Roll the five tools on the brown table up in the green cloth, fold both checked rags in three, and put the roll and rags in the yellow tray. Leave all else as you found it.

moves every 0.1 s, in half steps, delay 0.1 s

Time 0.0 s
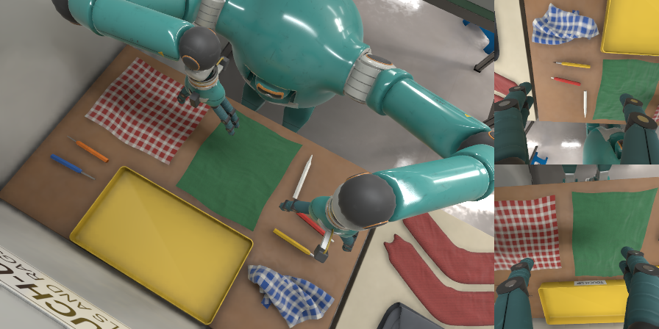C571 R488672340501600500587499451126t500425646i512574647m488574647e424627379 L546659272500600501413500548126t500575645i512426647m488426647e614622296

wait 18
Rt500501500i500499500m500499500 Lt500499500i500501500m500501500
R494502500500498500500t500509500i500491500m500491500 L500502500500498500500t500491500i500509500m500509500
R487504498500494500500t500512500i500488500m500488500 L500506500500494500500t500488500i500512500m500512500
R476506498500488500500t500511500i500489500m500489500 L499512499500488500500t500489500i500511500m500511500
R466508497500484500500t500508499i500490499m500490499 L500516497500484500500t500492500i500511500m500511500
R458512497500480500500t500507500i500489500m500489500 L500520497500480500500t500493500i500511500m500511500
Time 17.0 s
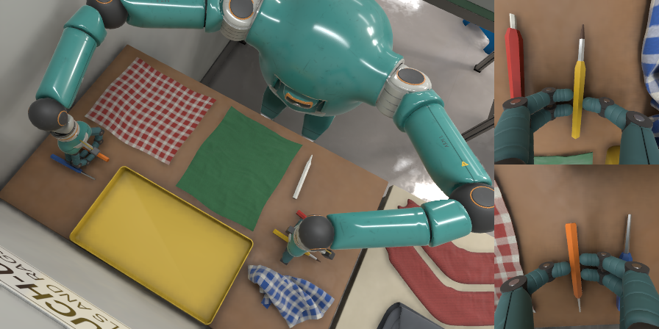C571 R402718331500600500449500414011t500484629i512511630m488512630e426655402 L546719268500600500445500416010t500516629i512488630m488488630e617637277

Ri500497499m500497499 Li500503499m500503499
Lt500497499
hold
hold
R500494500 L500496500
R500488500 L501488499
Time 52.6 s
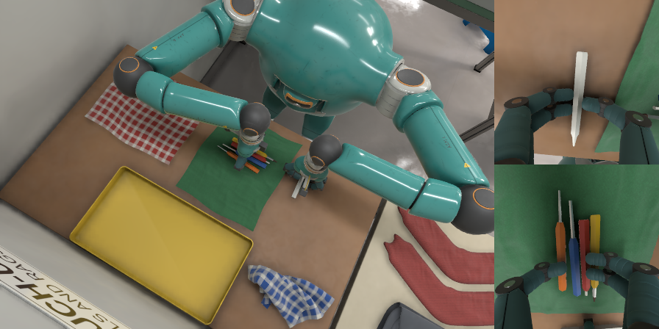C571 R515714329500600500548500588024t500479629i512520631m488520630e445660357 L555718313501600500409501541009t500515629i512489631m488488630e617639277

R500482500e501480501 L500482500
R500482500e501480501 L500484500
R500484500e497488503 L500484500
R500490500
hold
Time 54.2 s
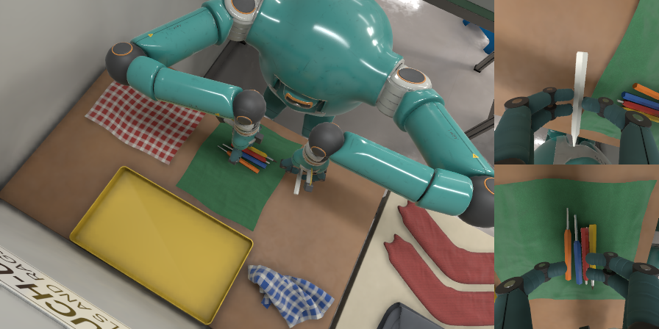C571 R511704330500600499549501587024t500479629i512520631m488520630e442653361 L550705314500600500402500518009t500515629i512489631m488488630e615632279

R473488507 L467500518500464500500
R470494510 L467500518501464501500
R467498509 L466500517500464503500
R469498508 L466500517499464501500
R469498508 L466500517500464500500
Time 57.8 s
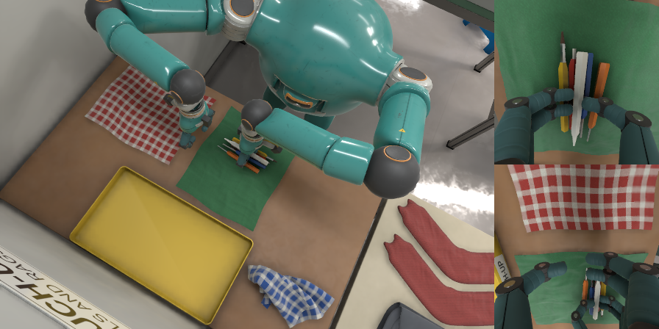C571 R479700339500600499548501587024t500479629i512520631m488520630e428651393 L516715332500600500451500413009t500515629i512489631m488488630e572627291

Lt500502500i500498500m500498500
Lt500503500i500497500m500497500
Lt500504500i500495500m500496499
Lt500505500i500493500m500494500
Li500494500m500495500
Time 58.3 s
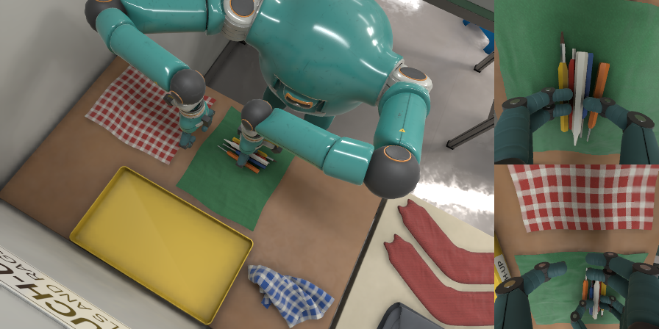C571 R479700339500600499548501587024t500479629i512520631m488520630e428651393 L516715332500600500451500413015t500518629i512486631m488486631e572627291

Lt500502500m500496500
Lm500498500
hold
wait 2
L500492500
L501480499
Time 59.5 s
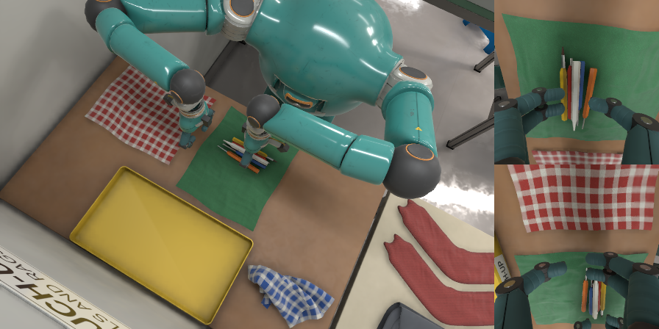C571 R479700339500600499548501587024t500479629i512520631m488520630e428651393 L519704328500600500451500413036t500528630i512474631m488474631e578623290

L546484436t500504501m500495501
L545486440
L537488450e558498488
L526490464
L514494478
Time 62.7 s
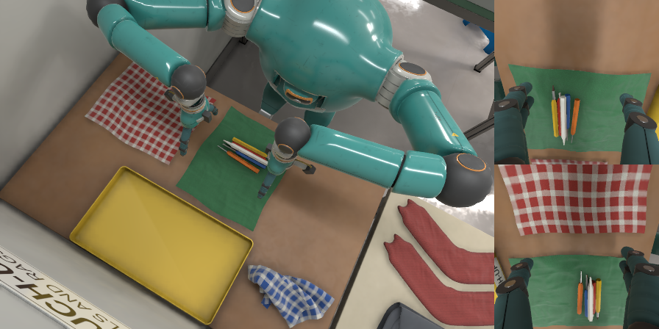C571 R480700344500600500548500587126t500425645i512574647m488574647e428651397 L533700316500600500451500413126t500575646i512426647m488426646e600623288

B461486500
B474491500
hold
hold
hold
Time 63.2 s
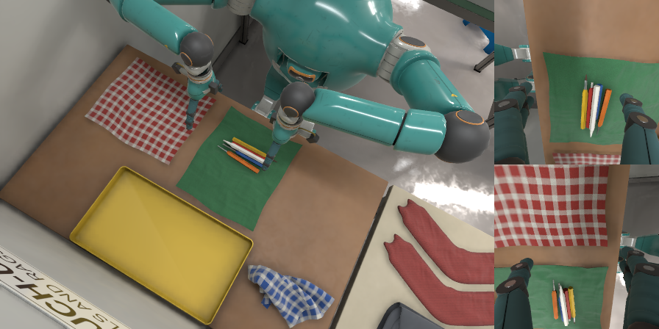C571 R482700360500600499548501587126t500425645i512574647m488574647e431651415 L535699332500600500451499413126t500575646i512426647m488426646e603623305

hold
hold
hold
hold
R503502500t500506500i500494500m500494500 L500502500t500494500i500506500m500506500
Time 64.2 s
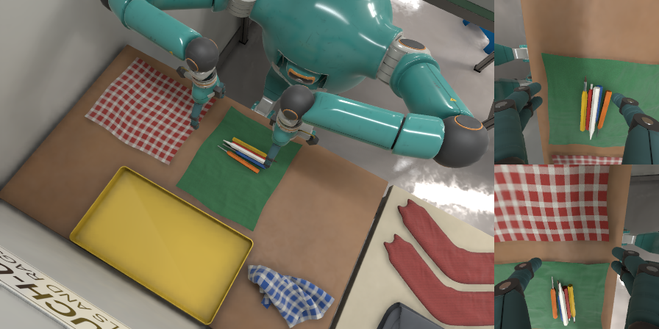C571 R486701359500600500548501587103t500439646i512559647m488560647e432652411 L536701332500600500451500413103t500561646i512441647m488441647e603623305

R533508496t500505500i500488500m500489500 L506508511t500495500i500511500m500511500
R535508496t500506500i500488500m500489500 L504508510t500494500i500511500m500511500
R533508496t500507500i500488500m500489500 L504510510t500493499i500511500m500512500
R533508496t500508500i500488500m500489500 L506510511t500492499i500512500m500512500
R533508496t500509500i500488500m500488500 L506508511t500491500i500512500m500512500
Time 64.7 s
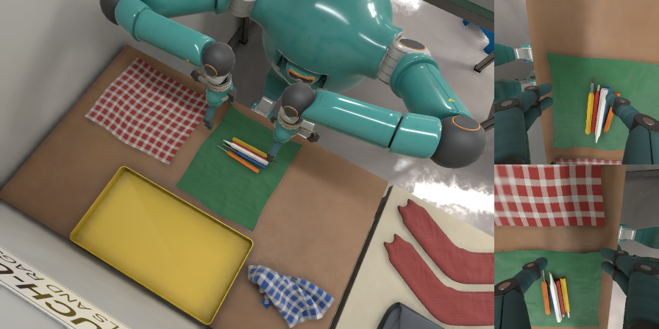C571 R495703358500600500548501587077t500448646i512542647m488544647e434653403 L537703335500600500451500413077t500552646i512457647m488458647e602623304

R533508496t500509500i500488500m500488500 L506508511t500491500i500512500m500512500
R533508496t500509500i500490500m500488500 L504508510t500491500i500511500m500511500
R533508496t500509500i500495500m500495500 L504510510t500491500i500505500m500505500
R533508496t500511500i500496500m500494500 L504510513t500489500i500505500m500504500
R531508498t500512500 L504508513t500488500
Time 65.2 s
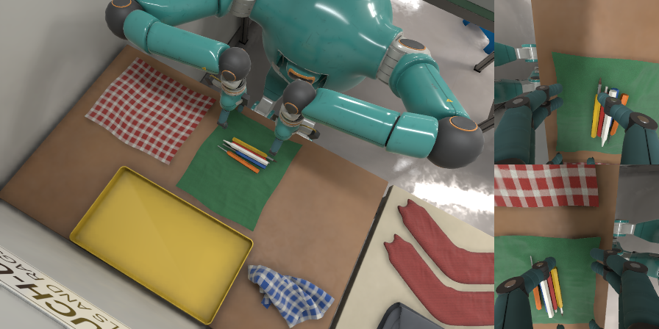C571 R504705357500600500548500587050t500461646i512528647m488529647e438655394 L538706338500600500451500413050t500539646i512471647m488472647e601624304

R530508499501502499500t500501499m500497499 L504506510t500499500m500503500
R525506497t500504499i500495499m500495499e514496478 L504506507t500497499i500505499m500505499
R517504497t500501500i500499500m500499500 L503506506t500499500i500501500m500501500
R510502499t500506499i500497499m500497499 L501504504t500494499i500503499m500502499
R506502500t500508499i500497499m500496499 Lt500497500i500498500m500498500
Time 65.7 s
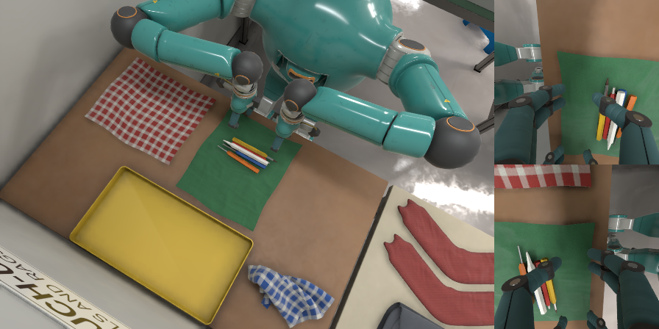C571 R510707357500600500549500587038t500469645i512524646m488525646e442655387 L539707341500600500450500413038t500531645i512476647m488476646e600624304

Rt500501500i500501500m500501500 Li500499500m500499500
Rt500500501i500503501m500503501 Lt500498500i500498500m500498500
Rt500499501
hold
R499502499 L500502500
R499504499 L500504500501498499500
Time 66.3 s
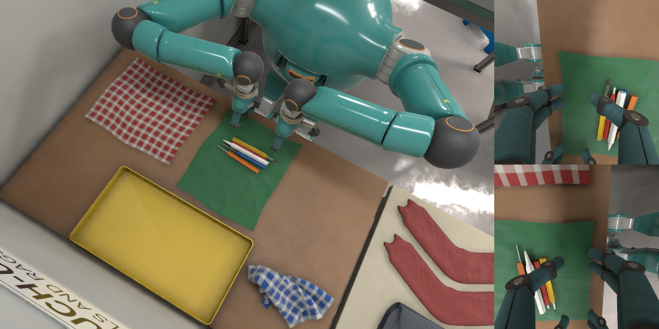C571 R511707357500600500549500587036t500473646i512526647m488526647e442655386 L539707341500600500451500413036t500527645i512474646m488474646e600624304

R499508499 L500510500
R500512500 L501514499
R500516500501498499500 L501518499
R500518500 L499520499503500500500
R499518499501500499500 L499520499
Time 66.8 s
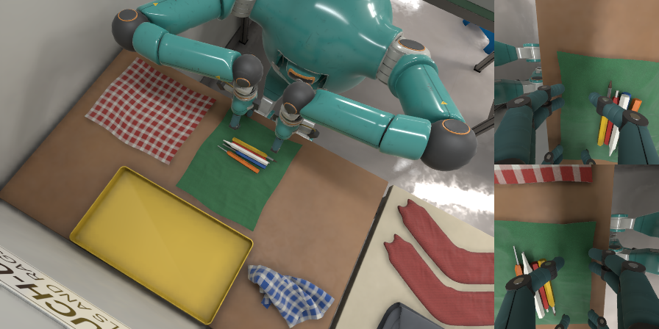C571 R511710357500600501549499587036t500473646i512526647m488526647e442657387 L539710341501600501451501413036t500527645i512474646m488474646e599626304

R500514497501500499500 L500516497501500499500
R500510497 L500512500
R500506500 L500506500
L500502500e499496501
Le500494503
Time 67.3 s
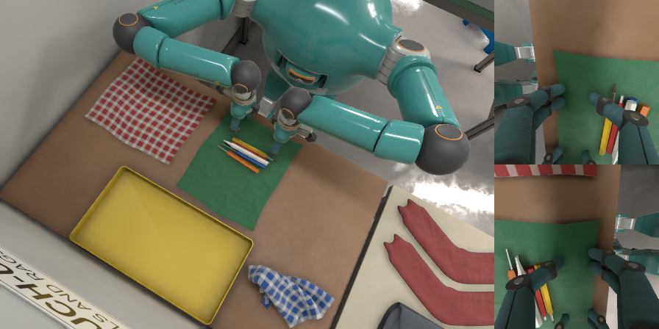C571 R511713356501600502549498587036t500473646i512526647m488526647e442659386 L539714341501600502451502413036t500527645i512474646m488474646e598628303

hold
hold
hold
hold
R499502499 L500502500
R499504499 L500504500
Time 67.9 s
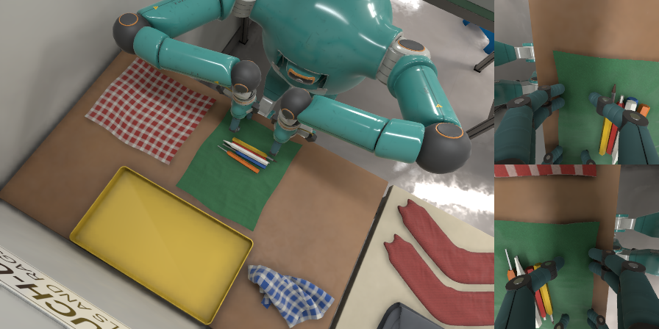C571 R511713356501600502549498587036t500473646i512526647m488526647e442659387 L539714340501600502451502413036t500527645i512474646m488474646e598628303

R500504500 L500506500
R500504500 L500506500
R500506500 Lm500499501
Lt500500501i500499501
hold
R500504500t500499500
hold
L500506500
Lt500501500
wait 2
Rt500502499i500497499m500497499 Lt500497500i500502500m500502500
R499504499t500509498i500492498m500492498 L499504499t500491498i500506499m500506499
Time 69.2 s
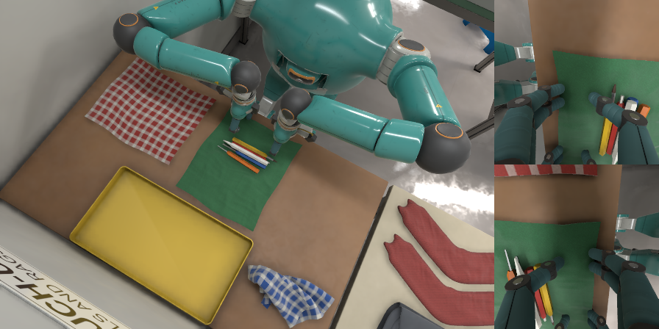C571 R511714356501600501549498587036t500473645i512526647m488526647e442660387 L539714341501600502451502413035t500527645i512474647m488474646e598628303

R497504497t500517495i500487496m500487496 L499504496t500484495i500511497m500511497
R499504496t500520493i500485495m500485495 L497504494t500479492i500517495m500516495
R499502496t500517494i500487496m500487496 L497504494t500482493i500515496m500515496
R499502496i500490498m500490498 Lt500489496
R497504497t500506499i500492499m500492499 L497502497t500494499i500507499m500507499
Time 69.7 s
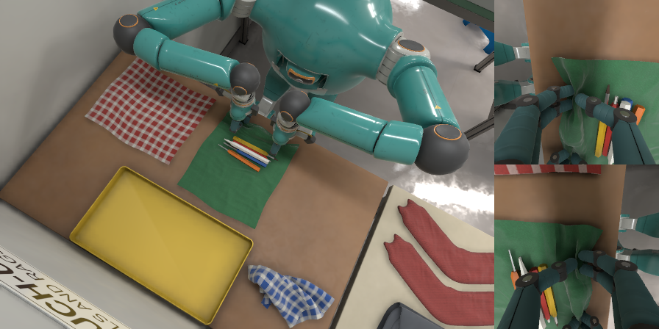C571 R510714355501600502549498587000t500494638i512509642m488509642e442660387 L539715339501600502451502413000t500505638i512491642m488491642e598628303

R497504497t500503501i500495500m500495500 L499504496t500498501i500503500m500503500
R497504497t500503501i500495500m500495500 L499506496i500504500m500504500
R499504496t500502501i500497501m500497501 L499506496t500499501i500503500m500503500
R497504494t500503500i500497500m500497500 L497506494t500494498i500507498m500507498
R497506494t500502500i500498500m500498500 Lt500494498
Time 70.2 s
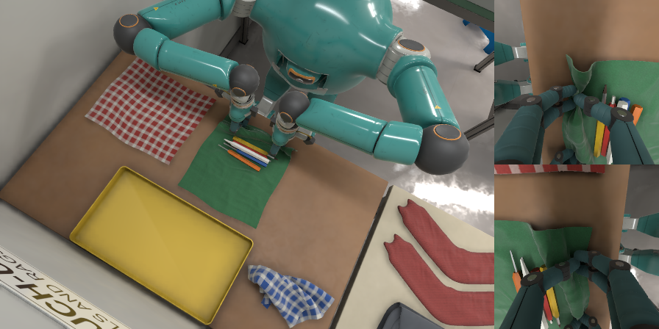C571 R510715355501600502549498587000t500496640i512504643m488504643e442660387 L538715339501600502451502413000t500504640i512492643m488492643e598629302

R496506496t500505498i500495499m500495499 L497506494t500491496i500509497m500509497
R496506496i500496499m500496499 L497506494t500491496i500510497
R497506494t500509496i500492497m500492497 L497506494t500490496m500510497
R497504494t500510495i500492497m500492497 Li500510496
L499506496t500489495i500511496m500510496
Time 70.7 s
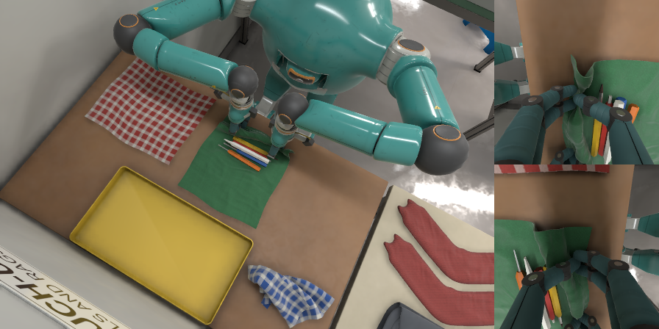C571 R509715353501600501549498587000t500497641i512503643m488503643e442661387 L537715338501600502451502413000t500504641i512492644m488493644e597629302

R497506497t500510495i500491497m500491497 Lm500511496
L500506497
R499504499 Lt500489494i500512495
Ri500491496m500491496 L500506497m500511495
Rt500511495 Lt500488494
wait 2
R499502499t500511494i500490496m500490496 L500502497
R499500499503500500500 L500500497501500499500
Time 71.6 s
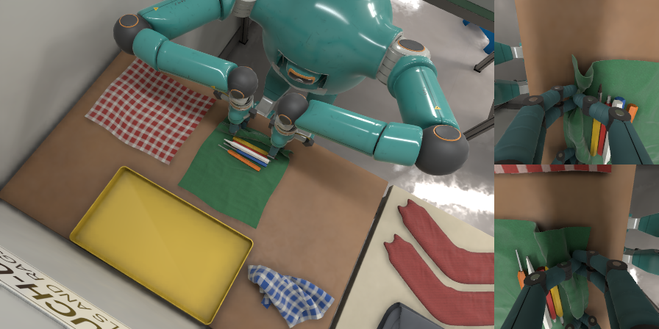C571 R509715353501600501549498587000t500498641i512503643m488503643e442660387 L537715338501600502451502413000t500503641i512493645m488493644e598629302

R497492497 L499492496
R497486497501500499500t500512494 L499486496501500499500m500512495
R497480497501500499500i500489495m500489495 L499480496503500500500
R497478494504500499500 L497478494504500499500
R496478490504500499500t500512493 L494478491506500497500i500513495
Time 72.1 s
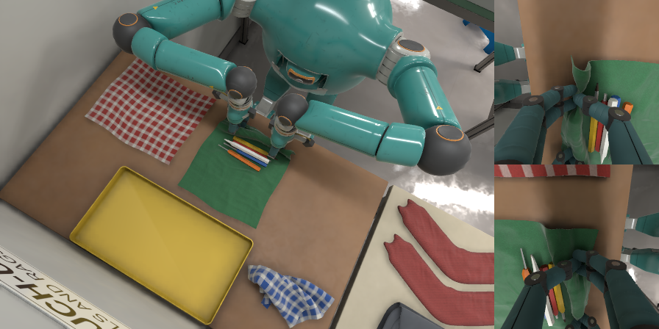C571 R508712353502600503549496587000t500498642i512503644m488503644e442659387 L537712337502600504451504413000t500504642i512493645m488493645e599629302

R493482487506500497500t500513493 L493482487506500497500
R490484484507500496500i500488494m500488494 L490486484507500496500t500487493
R490486484509500494500 L489488483509500494500
R493492490 L494494489m500512494
L499498496
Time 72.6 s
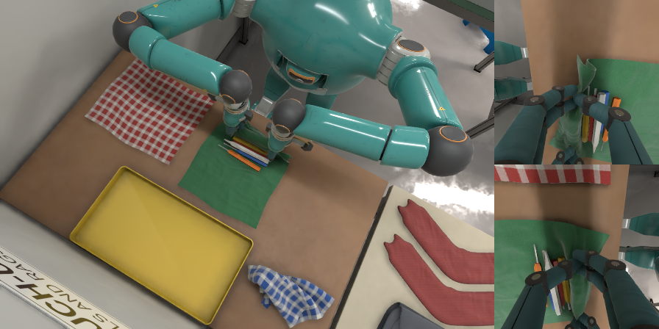C571 R506707349505599509548489587000t500499642i512502644m488502645e442658386 L535707333505599510452511413000t500504642i512493645m488494645e600629302

R500500500
Rt500512493i500489495m500489495
R500500500t500506497i500494498m500494498
Rt500499500i500499500m500499500
Rt500495502i500502501m500502501
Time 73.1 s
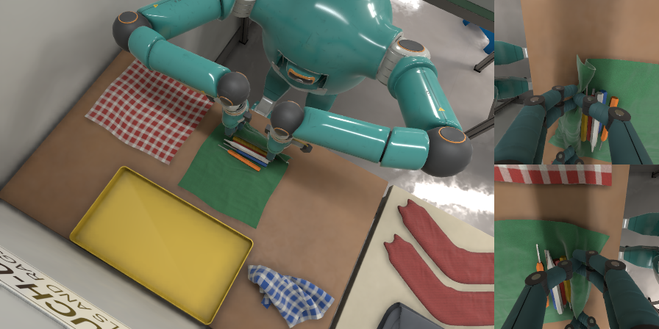C571 R506707349506599510548489587000t500498642i512503645m488503645e442658386 L535707333506599511452512413000t500504642i512493645m488494645e600629302

hold
R501500501t500492501i500507501m500507501 L501502501
Rt500483502i500517502m500517502
R503500506499500501500t500477502i500524501m500524501 L503506506499500501500
R506502509t500480501i500521500m500520500 L504508507497500503500
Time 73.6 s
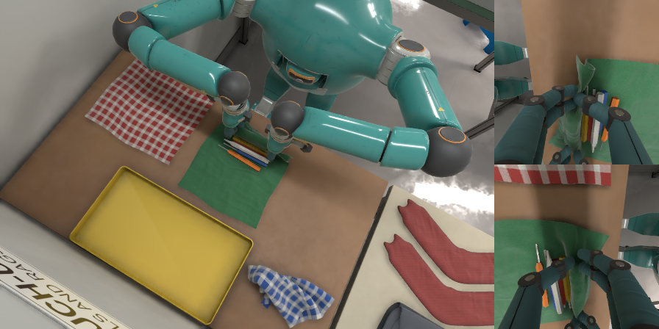C571 R506706349505599510548489587011t500485645i512513647m488513647e442658386 L535707333505599510452512413000t500504642i512493645m488494645e600629302

R507502513496500501500t500488500 L506510509494500503500
R508502514496500501500i500505500 L506512511494500503500
R508502514t500499500i500501500 L505514514496500501500
R508502511497500503500 L506512511496500501500
R507502510 L506512509496500504500
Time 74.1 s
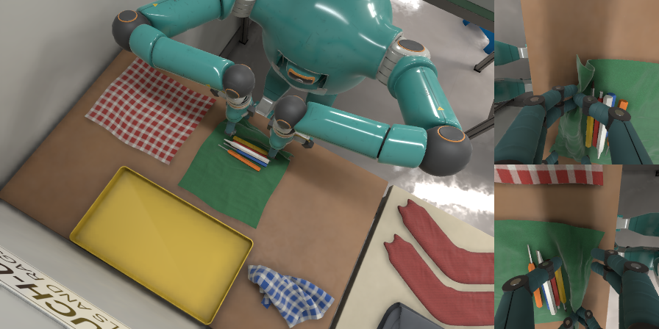C571 R508707352504600507549492587043t500469645i512529647m488529647e442657387 L536711336504600506451507413000t500504642i512493645m488494645e599629302

R507500510496500501500 L506510509497500503500
R506500509 L503508506497500500500
L501506504497500500500
hold
R500500500
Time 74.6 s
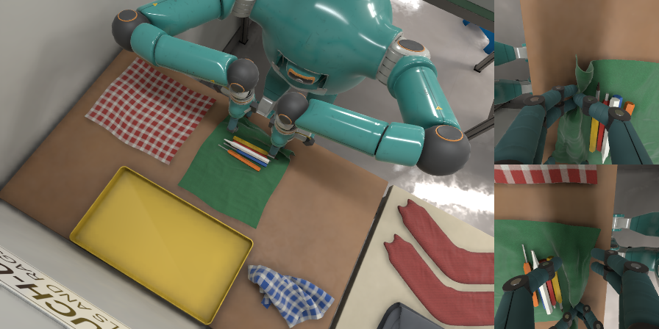C571 R510707354503600504549495587043t500470645i512529647m488529647e442657387 L537713337502600503451504413000t500504642i512493645m488494645e598629302

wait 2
R499502501
R499506501
R497510500
R496514499
R496516499
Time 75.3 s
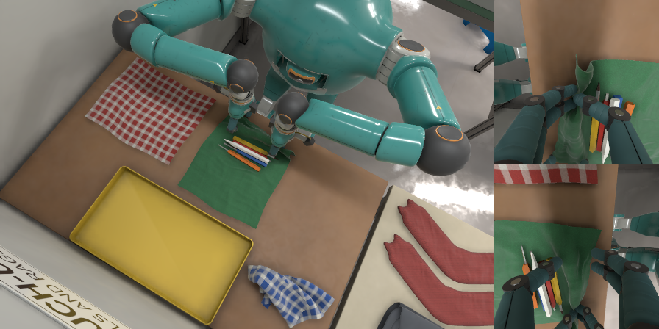C571 R509708354503600504549495587043t500470645i512529647m488529647e442658387 L537713337502600503451504413000t500504642i512493645m488494645e598629302

R497518500501500501500
R496518501
R496516499
R496510499
R497506500
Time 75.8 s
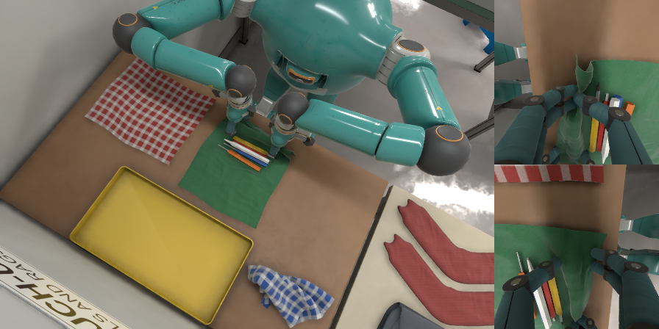C571 R508713354502600505549494587043t500470645i512529647m488529647e441660387 L537713337502600503451504413000t500504642i512493645m488494645e598629302

hold
R500502500
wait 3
R501504501
hold
R500506500
